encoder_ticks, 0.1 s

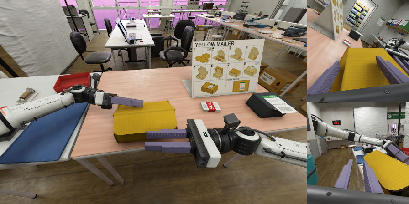R joints 52 65 -81 131 -13 23 -94, 303 11 941, 1 100 -3, 98 -2 -22, 29. L joints 67 49 -83 82 -17 57 -56, 497 57 898, -4 -99 -17, -75 -9 66, 104. Torso joints 267. Base. Head 0 44. Camera 152 0 1240, 72 0 -70, 0 -100 0
2640,2786,1130,3544,1896,2307,973,29,2812,2601,1105,2986,1850,2692,1411,104,267,0,0,2048,2049,2550

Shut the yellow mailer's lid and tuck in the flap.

2638,2780,1132,3532,1895,2314,971,29,2812,2601,1105,2986,1849,2693,1410,104,267,0,0,2048,2050,2550
